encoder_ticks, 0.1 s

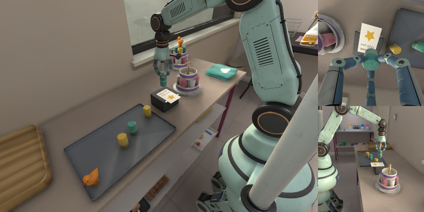R joints 1 20 90 0 66 -71, 509 -6 225, -1 0 -100, 33 94 0, 35, tips 0 -25 145, 22 13 146, -22 13 145. Torso joints 311. Base. Camera 9 504 595, 56 -52 -64, -71 -71 -5
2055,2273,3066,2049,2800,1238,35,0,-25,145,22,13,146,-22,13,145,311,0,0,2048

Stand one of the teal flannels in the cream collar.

2124,2270,3051,2054,2818,1172,20,0,-18,143,13,7,142,-13,8,141,311,0,0,2048
